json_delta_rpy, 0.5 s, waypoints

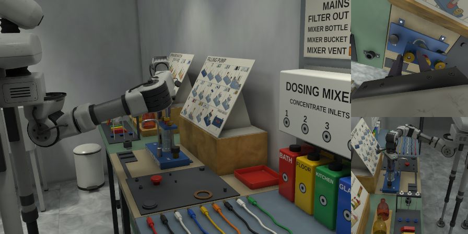R 688 224 161, 0 0 -100, 53 -85 0, 36. Base. Camera 315 -1135 485, 29 93 -23, 95 -31 -5

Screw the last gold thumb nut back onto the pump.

{"arm": {"position": {"x": 0.3, "y": -0.1, "z": 0.3}, "rotation": {"roll": 0.0, "pitch": -0.1, "yaw": 16.9}, "grip": 0.00}}
